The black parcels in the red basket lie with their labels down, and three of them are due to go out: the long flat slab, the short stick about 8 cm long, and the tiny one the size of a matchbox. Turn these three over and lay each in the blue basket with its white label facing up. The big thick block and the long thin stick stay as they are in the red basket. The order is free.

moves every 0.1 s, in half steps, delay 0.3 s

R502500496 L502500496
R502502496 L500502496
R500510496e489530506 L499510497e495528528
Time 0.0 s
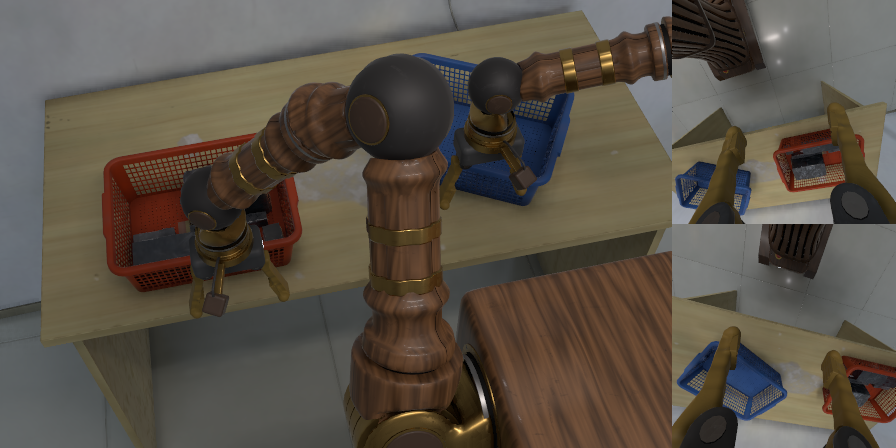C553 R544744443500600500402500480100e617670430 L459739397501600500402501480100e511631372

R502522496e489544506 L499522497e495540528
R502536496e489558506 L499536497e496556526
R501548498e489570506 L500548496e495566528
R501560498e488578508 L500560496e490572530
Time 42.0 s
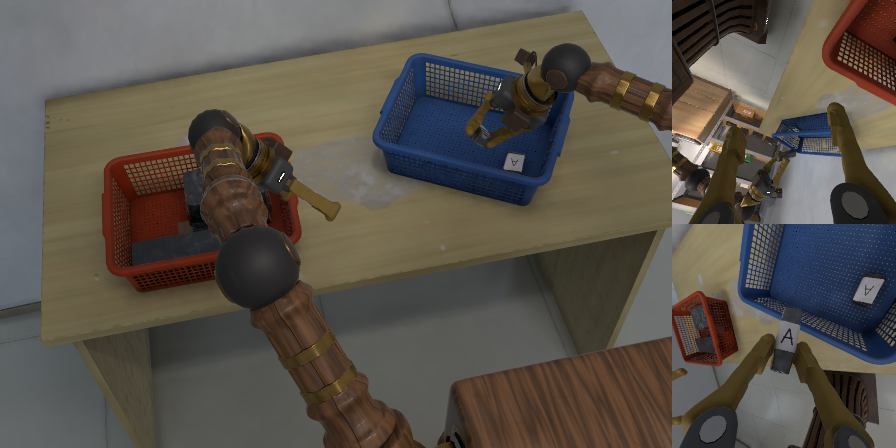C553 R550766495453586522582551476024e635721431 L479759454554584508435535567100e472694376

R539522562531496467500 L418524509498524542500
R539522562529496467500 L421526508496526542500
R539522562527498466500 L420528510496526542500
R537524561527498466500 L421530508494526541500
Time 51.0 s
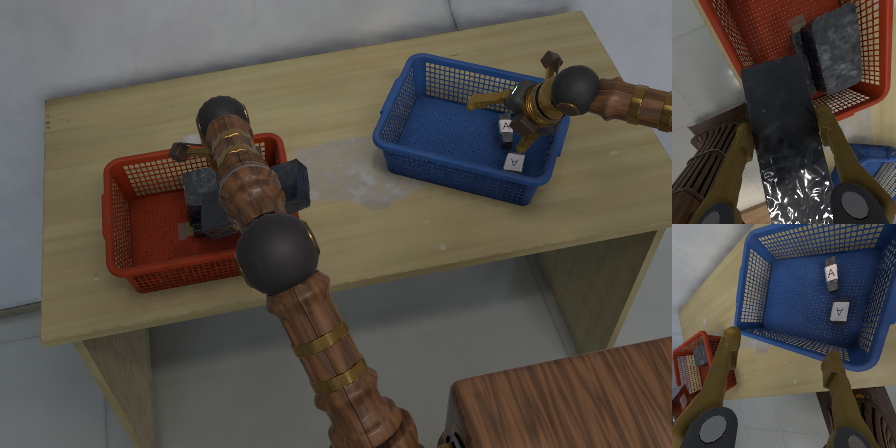C553 R556763497459579546573558464100e643714426 L453766461501599515492485598075e477694379

R474472426472510532500 L615482489521510455500
R476472427472510532500 L613482488523510455500
R476472427470510531500 L613480488523510455500
R475472429470510531500 L613482488523512455500e458538508
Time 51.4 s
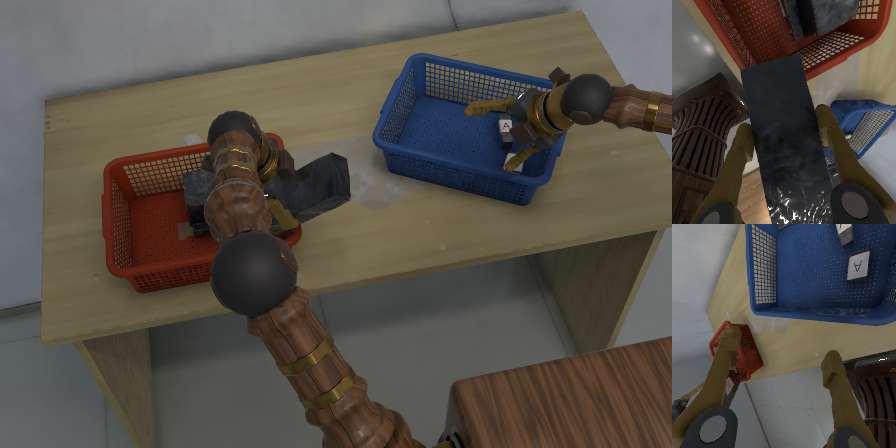C553 R552759485447576538557565450100e648713424 L473764460528593526494475597075e471691370

R475472429468508530500 L612482490523512455500
R477472430468508530500 L612482490523510455500
R475472429468508530500 L610482490523510455500
R475472429469508528500 L609480487523510455500
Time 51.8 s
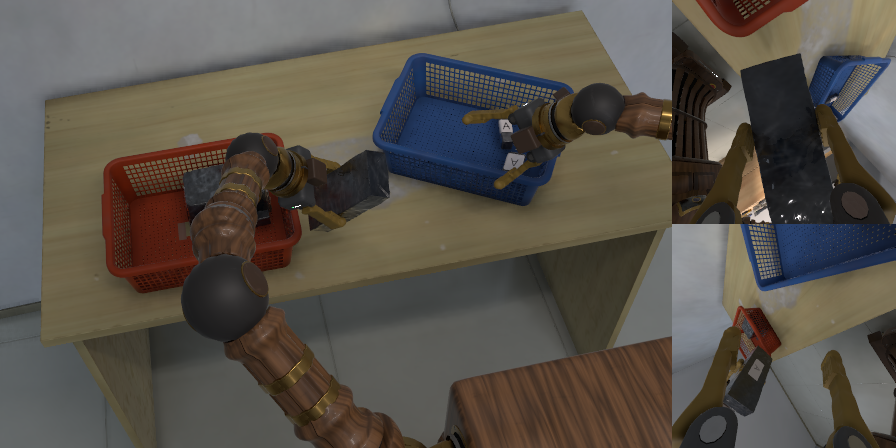C553 R547754474435571529542565436100e653713423 L492761459551579534492464593075e463693364

R478472432471508529500 L605480487522510457500
R480474440474508526500 L593482489521508461500
R487482458482506518500 L564488492513504473500
hold
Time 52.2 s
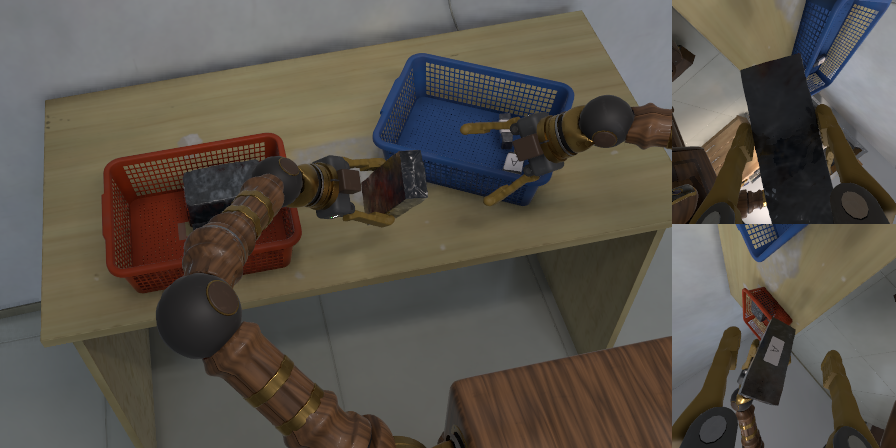C553 R543750462425563521527558423100e656713421 L511758458571558539488455588075e455700363

L509496495502500494500
L502498496
hold
hold
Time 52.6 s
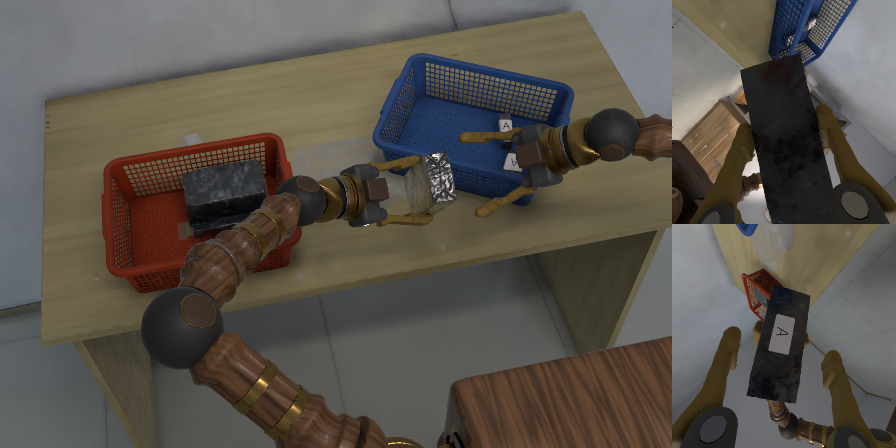C553 R541747455419556516517550415100e658712420 L523756457581542541483449585075e449709365

R476500490502500501500
R455500483
R441500480
R444498483503500499500
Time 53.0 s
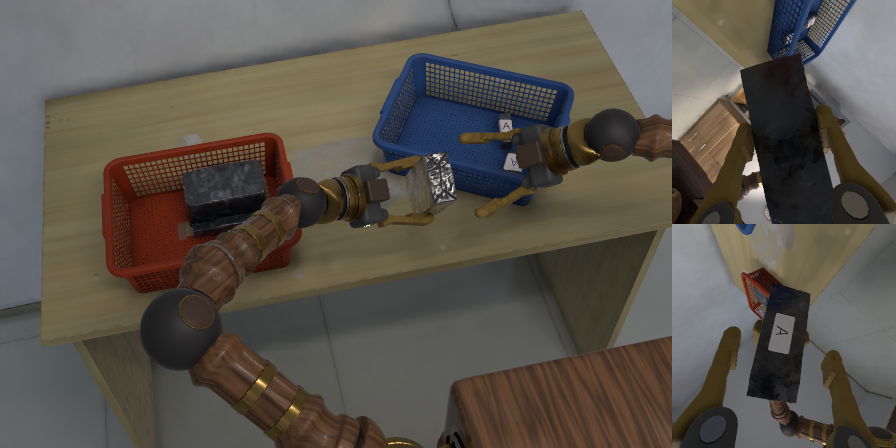C553 R541747455418556516517550415100e659712420 L523756457581541541483449584075e449709365

R456498486
R464498487
R479498489
R490498494
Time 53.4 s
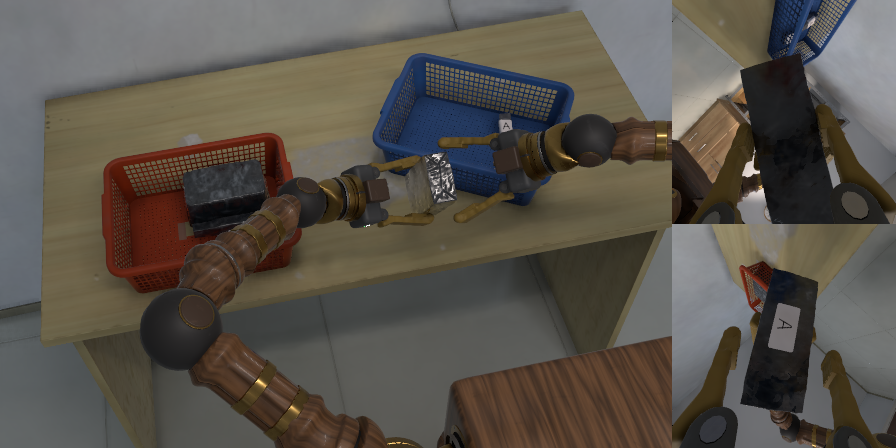C553 R532747453418556516518551416100e651709421 L523756457581541541483449584075e449709365

hold
hold
hold
R500500494500500500467
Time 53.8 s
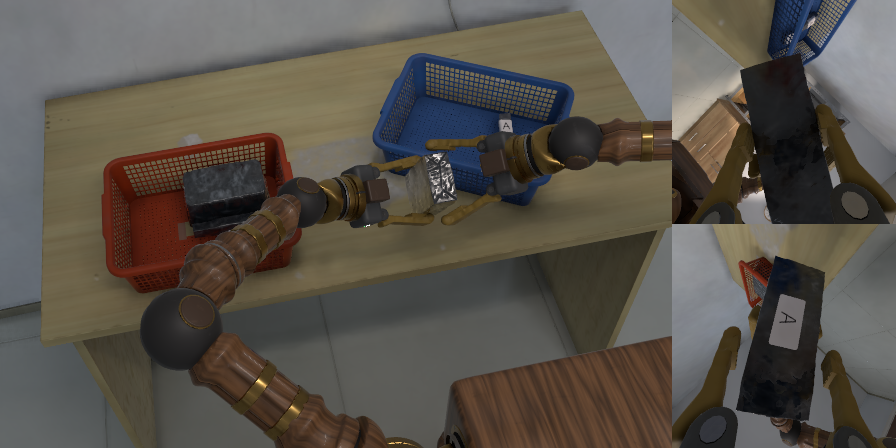C553 R528747452418556516518551416100e646707421 L523756457581541541483449584075e449709365

hold
hold
hold
hold
hold
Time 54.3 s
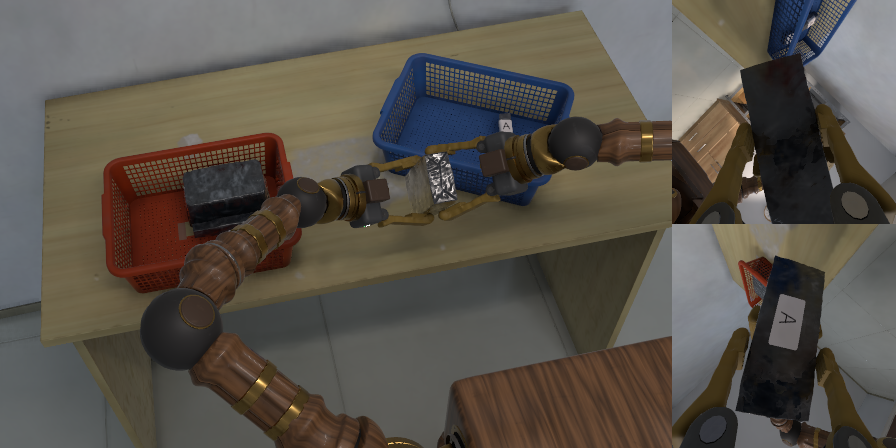C553 R528747452418556516518551416079e646707421 L523756457581541541483449585075e449709365

hold
hold
L500498496500500500521
hold
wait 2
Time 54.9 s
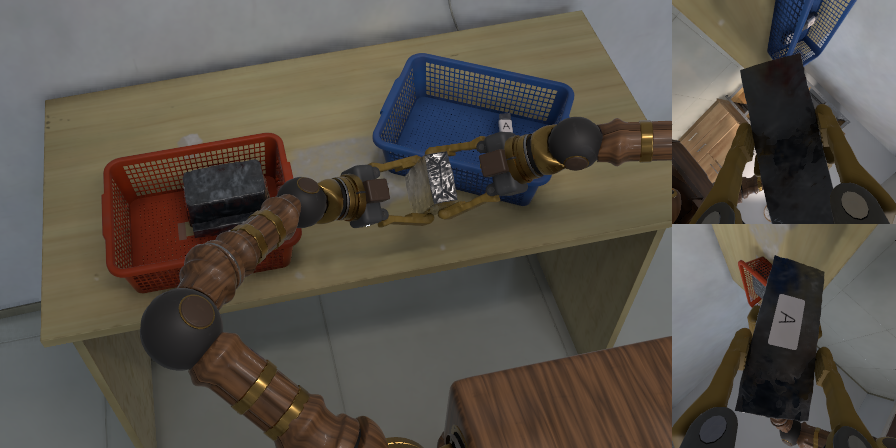C553 R528747452418556516518551416077e646707421 L523756457581541541483449585075e449709365

hold
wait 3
R527500509507498499500 L493498495
R548502524513494495500 L488498493
R551508543523490486500 L480496490
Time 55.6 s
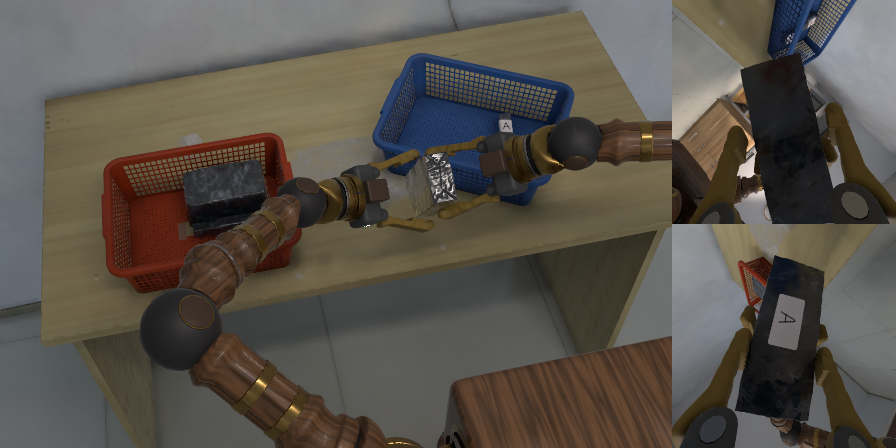C553 R528747452419556516518551416077e646707421 L523756457581541541483449585096e449709365

R535512551530486480500 L479496489
R518516555536482476500 L473496487
R511516557538482477500 L469498485
R512516559538482477500 L469496485
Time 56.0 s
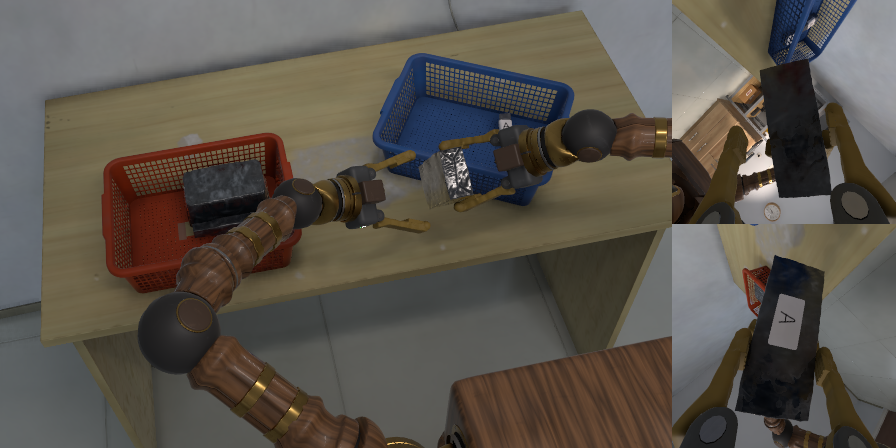C553 R534748457421558518523557421077e651710422 L522756456581541541483449585096e448710364

R512514559538482477500 L468496484
R512516559539482475500 L466496484
R514514560539480475500 L468496484
R514516560539480475500 L468496484e501506509
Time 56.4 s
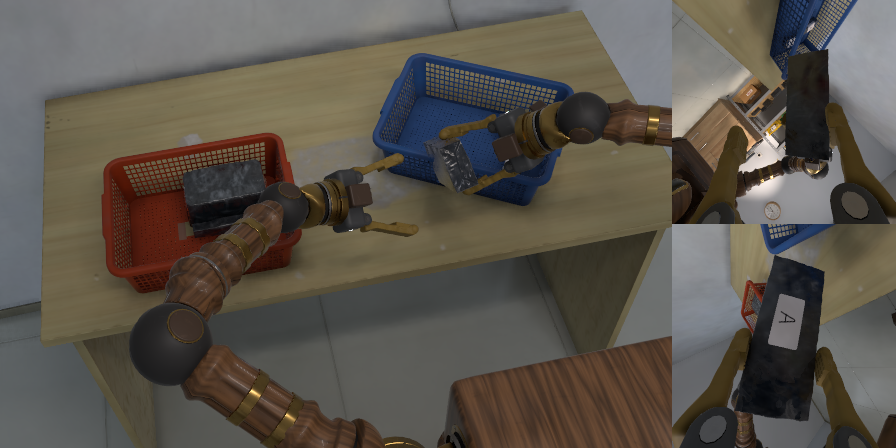C553 R537751468427565523540567438077e649713424 L516755454581541541483449584096e446710361

R512516559537480474500 L468496484
R512516559537480474500 L468496484
R513514557535480473500 L466496484
R515514558536478471500 L466494484
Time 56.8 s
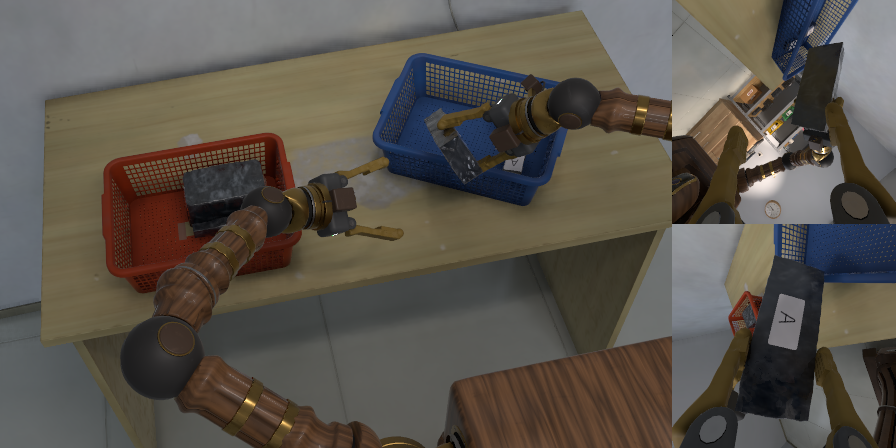C553 R539754478434569529557571459077e645715427 L511755452581541541483449584096e444711357

R515514558534478471500 L466496484
R514514560534478471500 L468496484
R514514560532478470500 L468496484
R513514557530478469500 L468496484
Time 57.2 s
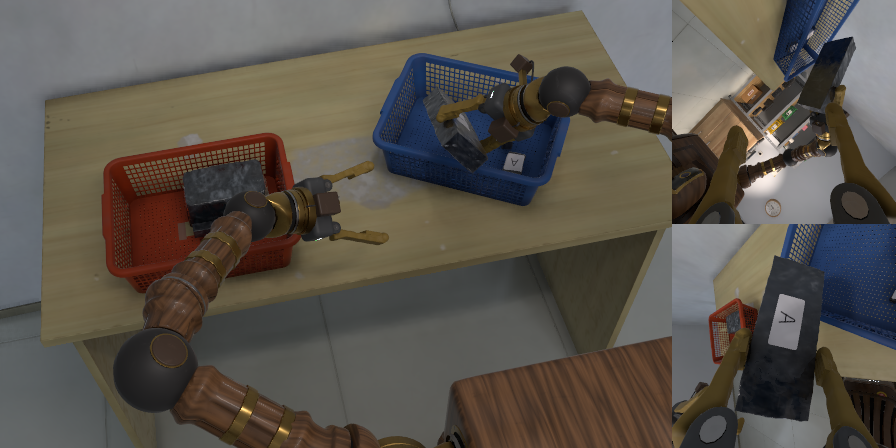C553 R541757489441573535572567482077e640717428 L505755450582541541483449584096e442712353

R513514557530478469500 L468496484
R514516556529478467500 L470494483
R516516556529476467500 L474496485
R516512556527476466500 L475496487
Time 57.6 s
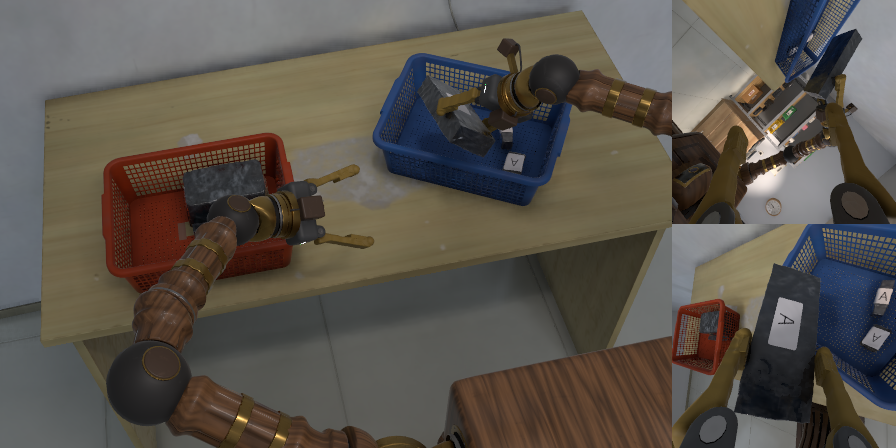C553 R543760500449576541584554504077e634719430 L499754448582541541483449584096e441713350

R516512554527476466500 L477496488
R515512554527478466500 L479496487
R515516554529478467500 L481496488
R515530552526478468500 L483498489
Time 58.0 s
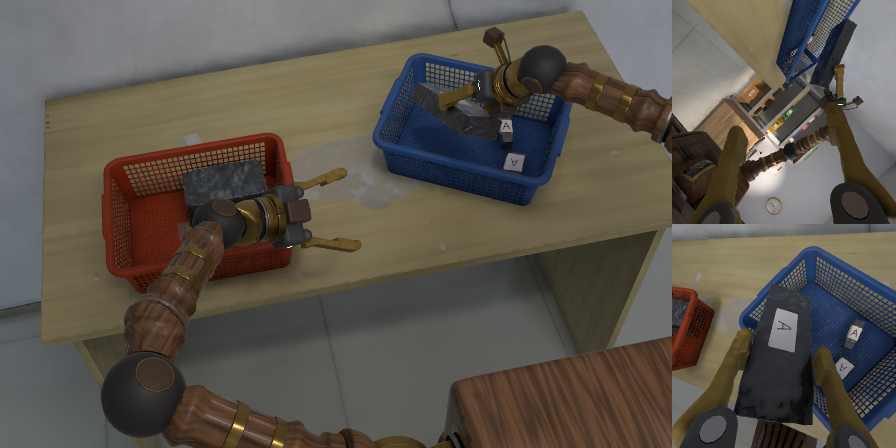C553 R545763511459578547591534523075e627722432 L495754447582541541483449584096e439715347

R514550549526478470500 L485498489
R511584535519482475500 L487498490
R508610518513490484500 L489496491
R506626502507496494500 L490496492
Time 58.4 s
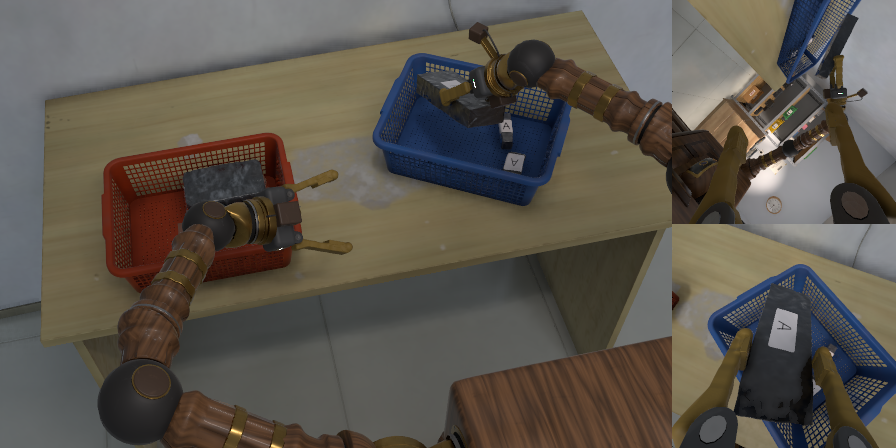C553 R547767521467578554591511539075e618726432 L492754445582541541483449585096e438715345

R505630493 L490496492
R505614489 L490496492
R504594486 L490496492
R504566486 L492498492
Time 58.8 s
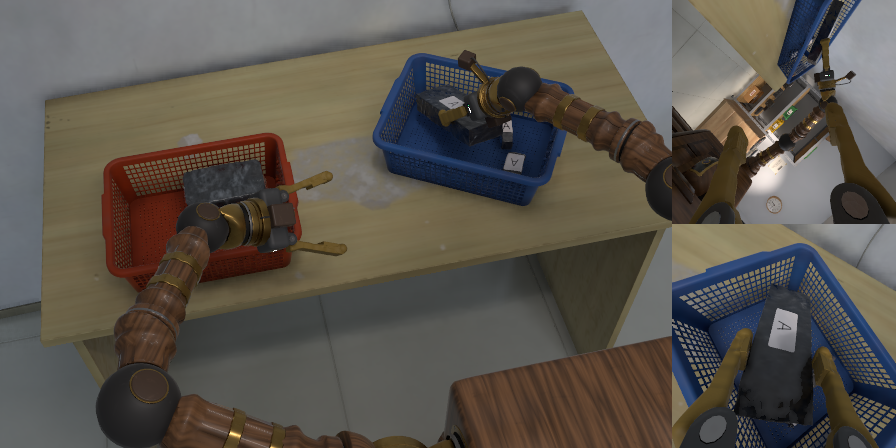C553 R547786527471577557589500546075e614735434 L490754445582541541483449584096e438716344

R504546486 L492498492
R504524486
hold
hold
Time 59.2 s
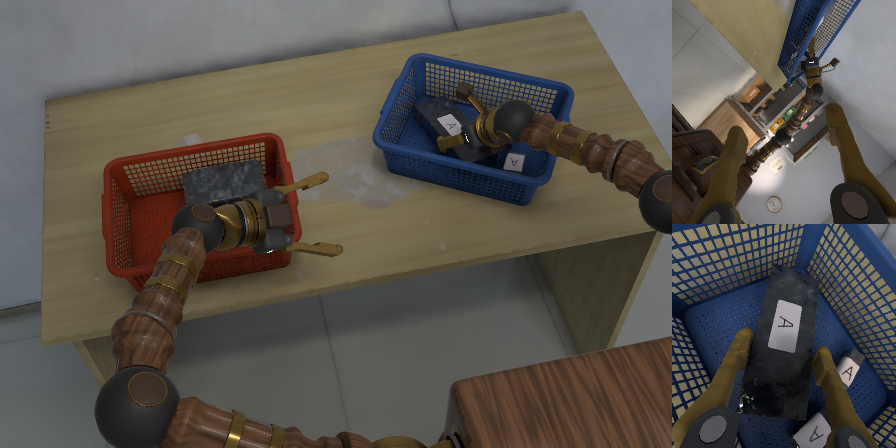C553 R548802527470576558589500546075e614744435 L488754444582541541483449584096e438717344

R505512487497500501500
hold
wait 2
R505504487497500501516
R505496487
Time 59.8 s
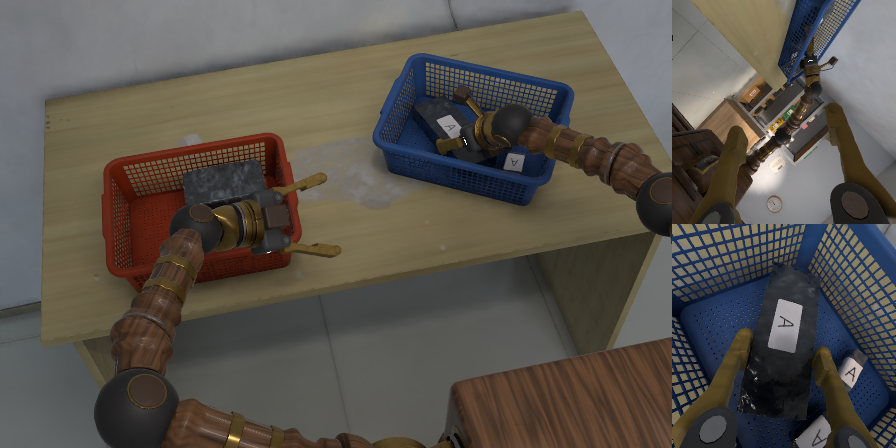C553 R547802527471576558589499546075e613745435 L488753444582541541483449584096e438717344

R505488489
hold
hold
hold
L500498494
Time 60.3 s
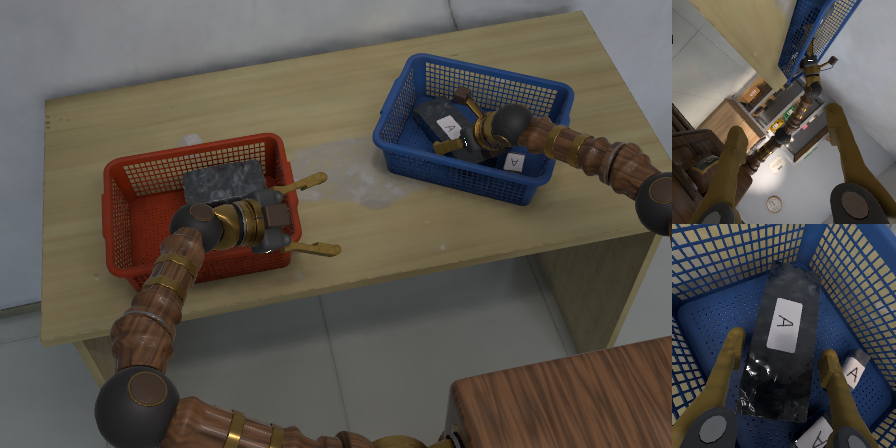C553 R547803527471577558589499546091e613745435 L488754444582541541483449585096e438717344

hold
hold
hold
R503464488
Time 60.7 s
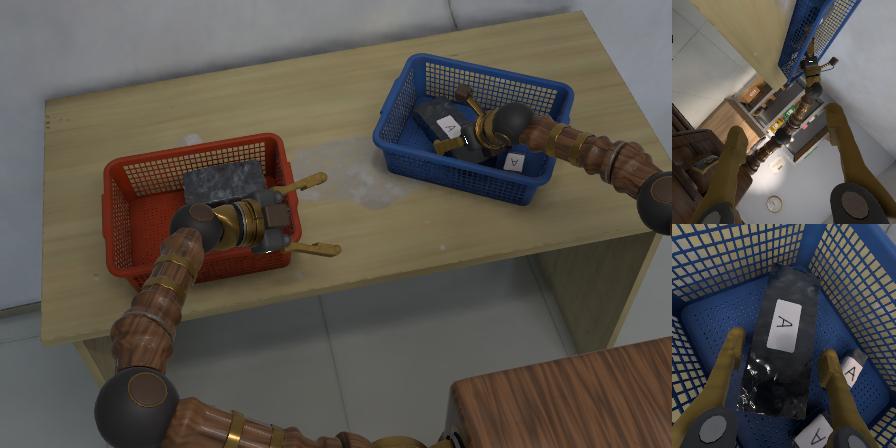C553 R548802527471577557589500546091e613745435 L488754444582541541483449585096e438717344

R505432489
R505398489
R506386485
R507380479
R507380468
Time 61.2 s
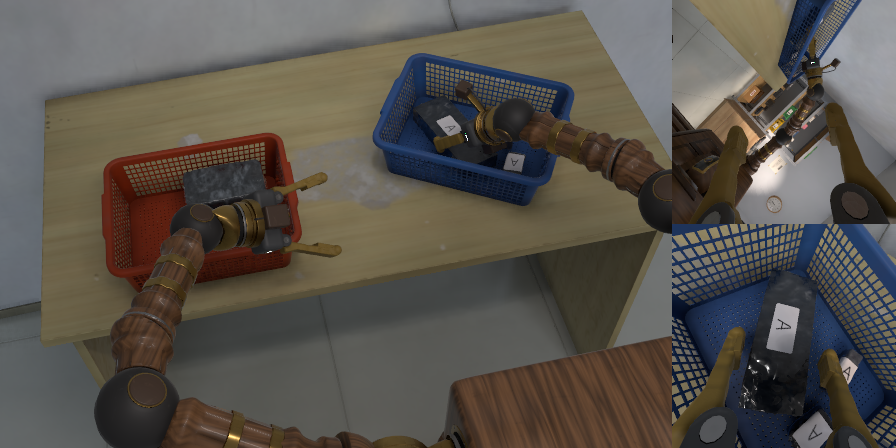C553 R548798527471576557589500546091e614742435 L488754444582541541483449585096e438717343

R512388451
R515398439
R514414434
R513432443
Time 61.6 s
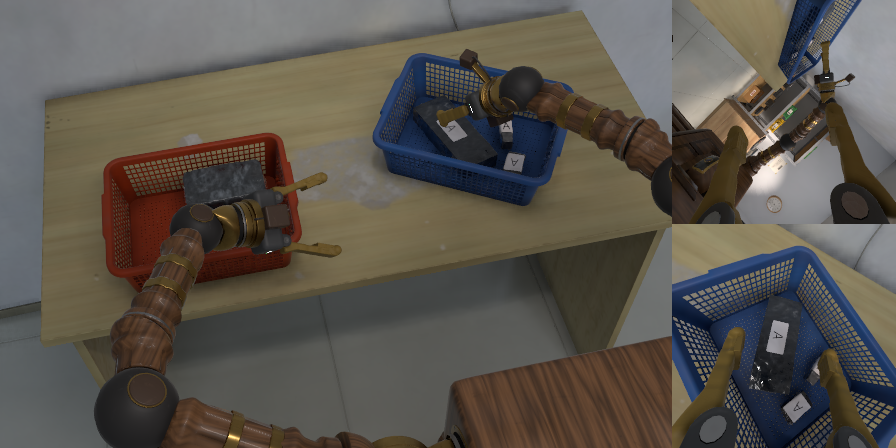C553 R548779525471576558589500546091e616732434 L488754444582541541483449585096e438717343

R510458461500500500500
R507480479
hold
hold
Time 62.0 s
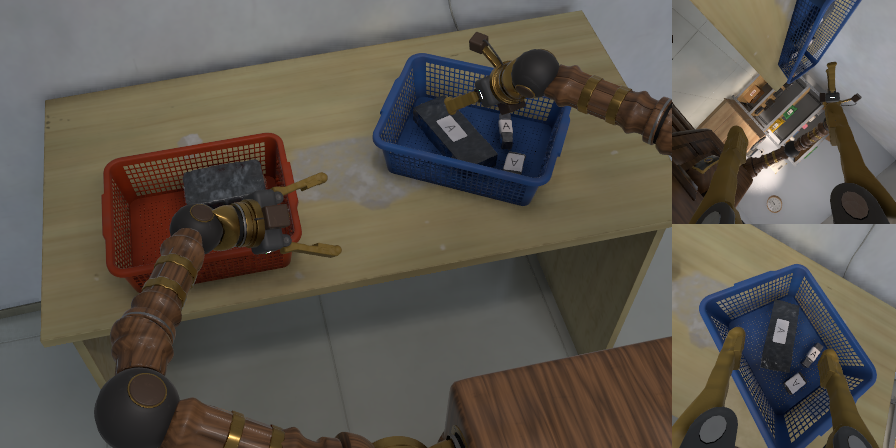C553 R550764516471576558589499546091e624721431 L488754444582541541483449585096e438717343

hold
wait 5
R500498496
hold
hold
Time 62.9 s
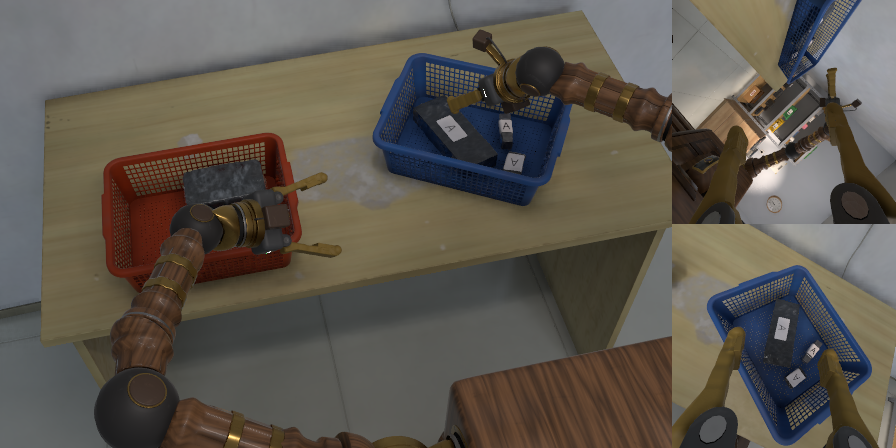C553 R551761514471576558589500546091e626719430 L488754444582541541483449585096e438717343

hold
hold
hold
hold
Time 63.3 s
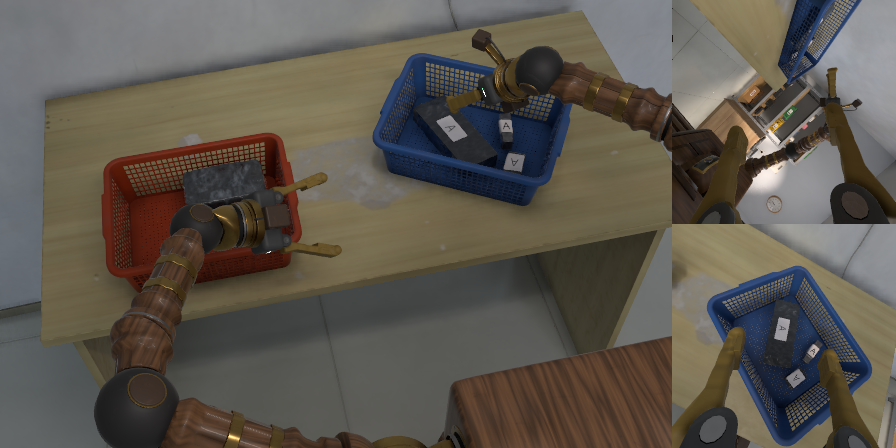C553 R550761514471576558589500546091e626719430 L488754444582541541483449585096e438717343

hold
hold
hold
hold
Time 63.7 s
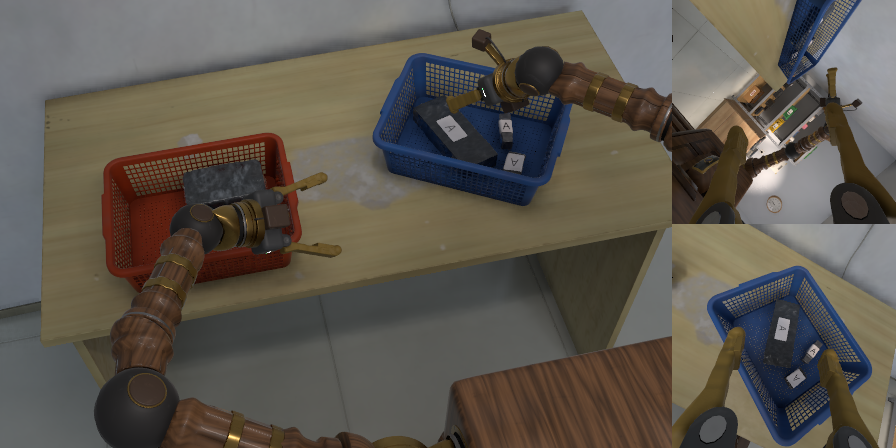C553 R550761514471576558589500546091e626719430 L488754444582541541483449585096e438717343

hold
hold
hold
hold
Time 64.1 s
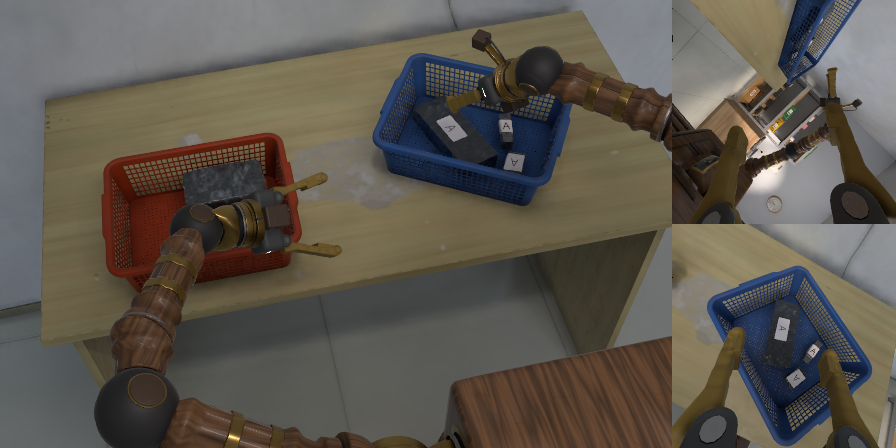C553 R550761514471576558589500546091e626719430 L488754444582541541483449585096e438717343

done
